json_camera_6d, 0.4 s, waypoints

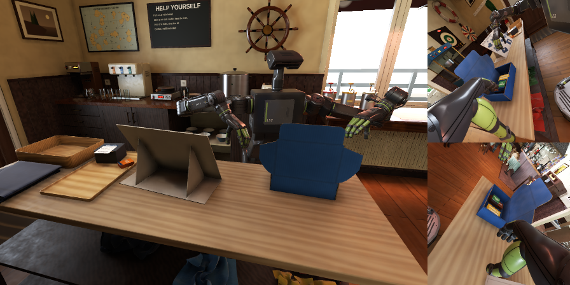R 104 4 1001, -4 96 27, 88 16 -45, 66, tips 15 6 125, 21 87 126, 4 87 125, -13 88 121, -27 89 109. L 636 -31 973, -19 93 31, 95 10 28, 96, tips 15 12 123, 21 -106 124, 4 -107 125, -13 -107 121, -28 -104 102. Base. Camera 518, -1 -93 -36
{"right": {"position": [0.104, 0.004, 1.001], "rotation": [0.476, -0.221, 0.851, 0.879, 0.159, -0.450], "gripper": 0.066, "thumb": [0.015, 0.006, 0.125], "index": [0.021, 0.087, 0.126], "middle": [0.004, 0.087, 0.125], "ring": [-0.013, 0.088, 0.121], "little": [-0.027, 0.089, 0.109]}, "left": {"position": [0.636, -0.031, 0.973], "rotation": [-0.233, -0.345, 0.909, 0.955, 0.098, 0.281], "gripper": 0.096, "thumb": [0.015, 0.012, 0.123], "index": [0.021, -0.106, 0.124], "middle": [0.004, -0.107, 0.125], "ring": [-0.013, -0.107, 0.121], "little": [-0.028, -0.104, 0.102]}, "base": [0.000, 0.000, 0.000]}

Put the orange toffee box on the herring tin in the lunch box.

{"right": {"position": [0.107, 0.003, 1.000], "rotation": [0.476, -0.220, 0.852, 0.879, 0.161, -0.449], "gripper": 0.066, "thumb": [0.015, 0.006, 0.125], "index": [0.021, 0.087, 0.126], "middle": [0.004, 0.087, 0.125], "ring": [-0.013, 0.087, 0.121], "little": [-0.027, 0.090, 0.109]}, "left": {"position": [0.638, -0.030, 0.972], "rotation": [-0.233, -0.345, 0.909, 0.954, 0.098, 0.282], "gripper": 0.096, "thumb": [0.015, 0.013, 0.123], "index": [0.021, -0.106, 0.124], "middle": [0.004, -0.107, 0.125], "ring": [-0.013, -0.107, 0.121], "little": [-0.028, -0.104, 0.102]}, "base": [-0.006, -0.028, -0.011]}
